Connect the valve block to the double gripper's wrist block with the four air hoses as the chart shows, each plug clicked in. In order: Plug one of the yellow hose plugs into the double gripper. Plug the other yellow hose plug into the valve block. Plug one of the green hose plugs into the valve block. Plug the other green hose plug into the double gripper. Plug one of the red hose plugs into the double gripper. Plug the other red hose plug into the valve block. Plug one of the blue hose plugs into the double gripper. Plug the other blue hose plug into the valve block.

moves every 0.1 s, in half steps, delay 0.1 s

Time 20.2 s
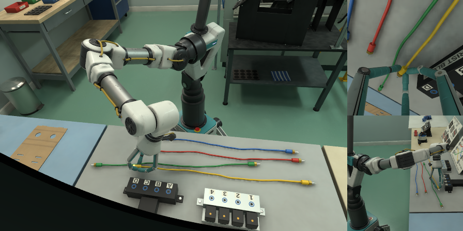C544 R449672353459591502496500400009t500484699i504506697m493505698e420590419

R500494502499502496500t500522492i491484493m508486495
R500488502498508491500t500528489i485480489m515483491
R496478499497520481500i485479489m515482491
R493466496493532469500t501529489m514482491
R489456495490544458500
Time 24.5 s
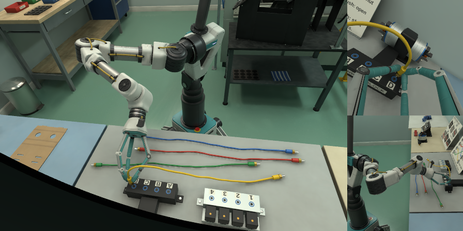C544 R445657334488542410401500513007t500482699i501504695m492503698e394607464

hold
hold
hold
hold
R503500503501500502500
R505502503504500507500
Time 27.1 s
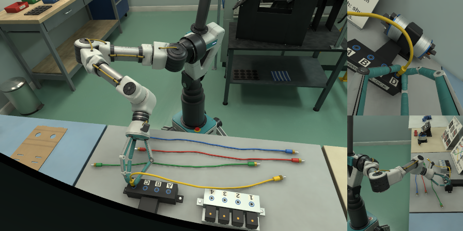C544 R446661334485546413401491513007t500483699i502504695m493503697e395606459

R497520503
R498522501m516476488
R500522502
R502524500t500537485i471481482m534482479
R502520500504500501500
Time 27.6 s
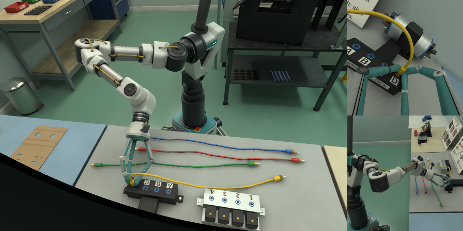C544 R446663334485545412401492513006t500482699i502503695m494502697e395606459

R501516502
Rt500535486m532480480
R498514501
hold
Rt500534485
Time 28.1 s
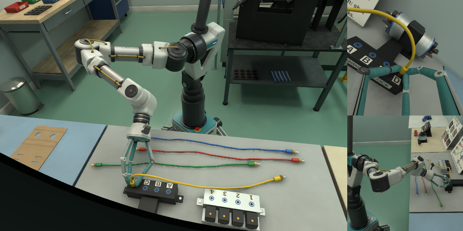C544 R447664334485546412401492512006t500484698i503506696m496505697e395607458

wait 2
R498504501
R498498501
R498492501
R498490501
R498490501
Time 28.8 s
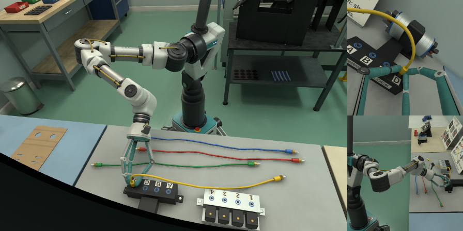C544 R447664334485547413401492512006t500484698i502506696m495505697e395606458

hold
hold
hold
Rt500518494i485489492m517489491
R497494503t500500499i500500501m501500500
R499492506t500499500i501500500m499500500
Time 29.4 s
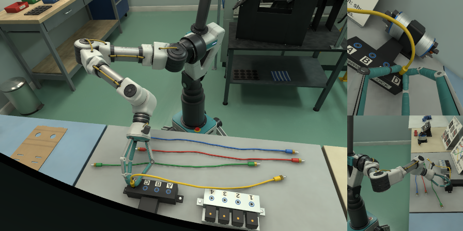C544 R447663334485547413401491512007t500484698i502506696m494505697e395606458

R498492508t500499500i502500500m499501500
Rt500499500i502501500e504484499
R500494506i501501500m500501500e511462497
Re518444492
Rt500501499e523436489
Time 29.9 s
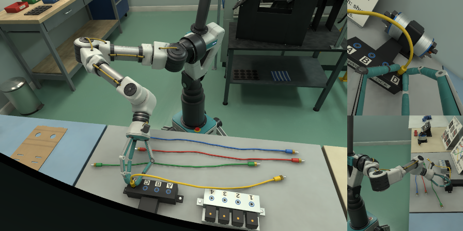C544 R446662335485547413401491512013t500480699i504508696m492506697e396604459

Rt500502499e528432488
Re530432487
Re533432485
R501496504t500501500i501500500m499501500e534434486
R503492519t500499500e527446500
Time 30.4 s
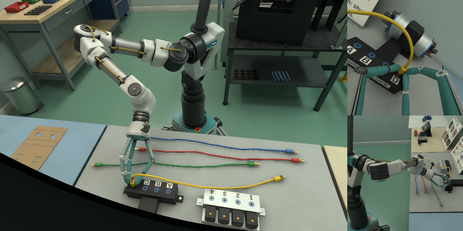C544 R446662335485547413401491512013t500480698i504508696m492506698e401590457

R506484534t500499500e518460517
R520472552503502497500
R534462560506508493500t500500501i507502502m494502501
R567454554514516487500i510502502m493503501
R595452540523524481500t500501501i509502502m493502501
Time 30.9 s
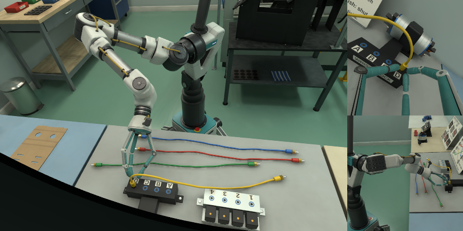C544 R448660340485548413401492513015t500479698i505508696m491507698e405581461

R621454520532532479500i506501501m496501501e541488385
R635460503540536479500e558500341
R638468493545538478500i502500501e575508323
R632476490545540476500t500499500e585514327
R624480490543540476500e594510348
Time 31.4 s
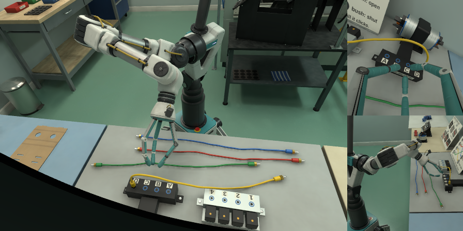C544 R469652345475567430406500533027t500480699i517510699m483510699e414579440

R622484489544542474500
R628488485547544468500
R639492481550548463500
R650496478552554455500
R661502476552560447500
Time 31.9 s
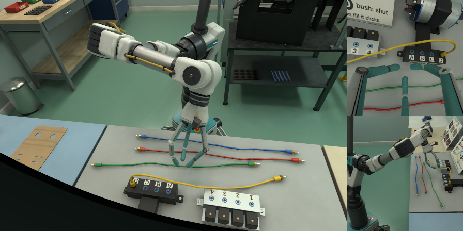C544 R493651344473589463420501560028t500479699i518510700m483510699e436575415

R665510475548562440500
R664516477545562437500
R662524479537560435500
R659532482531556435500
R659540484523552440500
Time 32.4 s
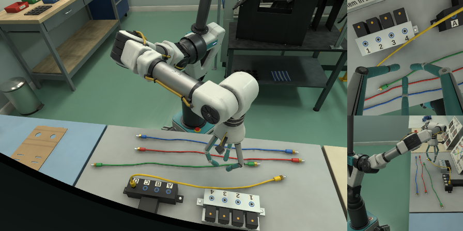C544 R527655342502600501451500587028t500479699i518510700m483510699e457579400

R654546485517546447500
R646548487513536458500
R630548491508526469500
R602542495503516480500
R573532498
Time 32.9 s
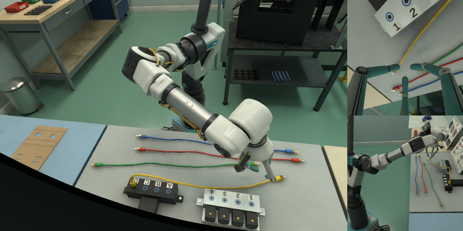C544 R559663340535593509478499597028t500479699i518510700m483510699e465588392

R546518499
R522508501499502496500
hold
hold
hold
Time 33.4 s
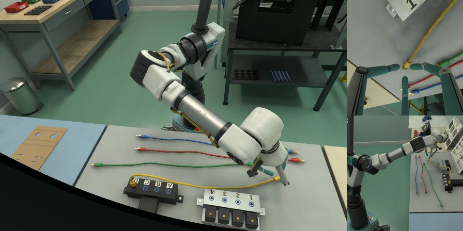C544 R569667339540591508482500598028t500479699i518510700m483510699e470589390

R502504507t500501500i499500500
R504512509t500504499i494497498m505497499
R507524514t500501500i499500500m501500500
R509532515498498500500
R509534515i503501501m498501501
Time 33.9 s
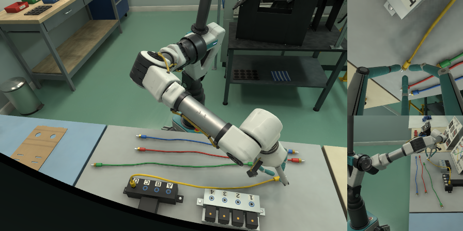C544 R569669340540591508482500598021t500482699i514508698m486508699e470590390

R505532512
R502526509
R501522504e505522489
R501518504e507520489
R501514504e502518492
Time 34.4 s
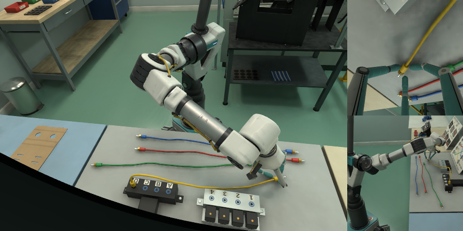C544 R570675341541591507481501598025t500481699i516509699m483509700e470592389

hold
R501510502i505502503
Rt500504500i501500503m505497500
Ri501499503
Rt500505500i501499503m505497500
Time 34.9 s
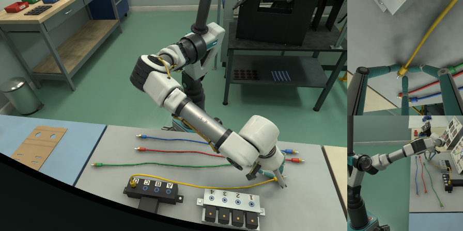C544 R570676341541591507481501598020t500481699i510508697m485509700e470593389

Rt500501499i505500502m501499499
Rt500507498i498496500m508495497
Rt500513495i491491496m515491493
Rt500518494i486488494m519488492
Ri487488493m513489494
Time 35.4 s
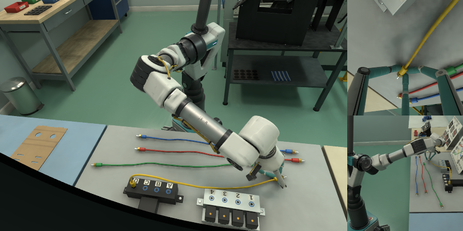C544 R570677341541591507481501598010t500483699i506507697m493506698e470593389

R499502506m511488495
R499498504i489487494m510488495
R499494504
R499486504
R499476504i489486494m509487495
R501462504t500512497i496490497m503491498
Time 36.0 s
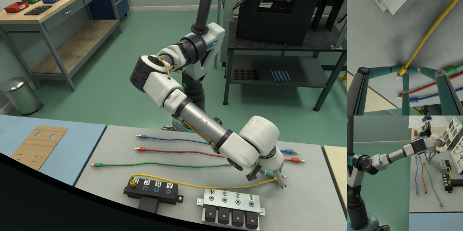C544 R570677341541591507481501598008t500484699i504506697m494506697e469593389

R501462504
R501472504t500513496i496490497m503491498
Rt500515495
hold
Ri496489496m502492498
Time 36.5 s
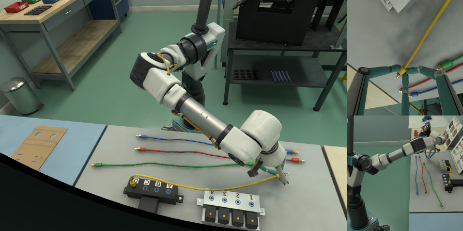C544 R571672341541591507481501598009t500483699i504505697m493505698e469591390

hold
hold
R491488502498494508500t500521492i489484492m509486494
R479476503496488516500t500527490i483480489m516482491
R460460502491478529500t501527489i483480488
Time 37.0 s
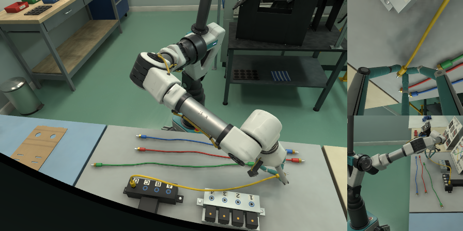C544 R570671341540591508480500598008t500483699i504505697m493505698e470591390

R446446503485468542500t501527489
R434438502480458555500t501528489i484480489e565446520
R429434503474454564500t501530488i482479487m516481490e563452520
R427440502469452566500t501533486i479476485m520479488e554464516
R427448502463452567500t501536484i475474482m524476485e534476511
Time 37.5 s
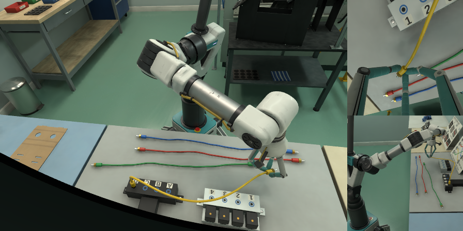C544 R558663341513599504459502591007t500484699i503505696m494504698e478581393

R430458501457452565500i474473480m525475484e519488505
R432466499453450563500t501535484e499494504
R435474496448450559500i475473481e488490507
R437480495445448554500e473492508
R438484493443448548500m524476485e460490513
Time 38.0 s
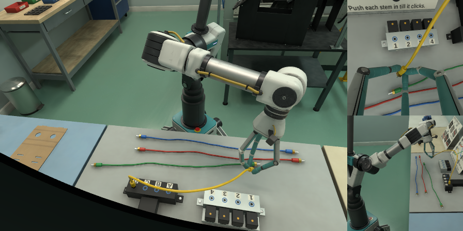C544 R542655338474593474431501572006t500483699i502504695m494504697e479577396

R438490491442444543500e447490516
R438496484441442537500
R437502480441440531500i477473482m523476485
R439510472445442523500t501533486i481475485m519478488
R443518463452444517500t501526490i489479490m510483493
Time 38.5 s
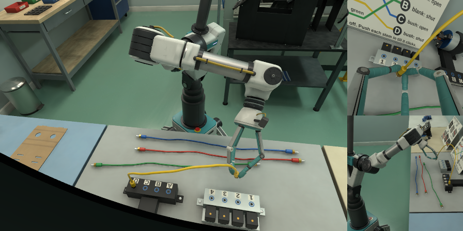C544 R529652332469565431409501541006t500483699i501504695m493503697e468574400

R452522455464456512500i490479491m510483494
R460524453473468508500t501527490e435536502
R475522461t501531488i490478491e468524498
R484516471e484516496
R491508485496496501500e495510497
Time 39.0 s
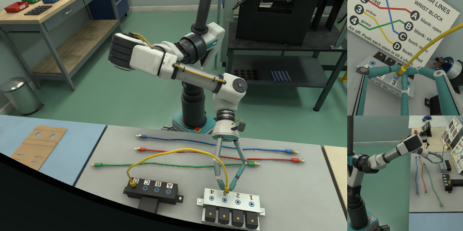C544 R520655322488544411401500514007t500482699i502504695m492503698e453579402

Rt501529489
R498500500
hold
hold
hold
